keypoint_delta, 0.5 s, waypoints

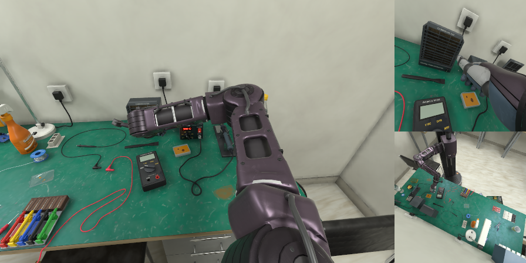R -176 404 514, -25 95 20, 28 -12 95, 0, tips 54 81 67, 20 67 88, 4 71 93, -11 66 89, -26 58 77. Base. Head -54 36. Camera 546, 0 59 81, 100 0 0

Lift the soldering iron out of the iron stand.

R615501555492496512511502500t500500500i500500500m500500500r500501500l500499500 B500500500
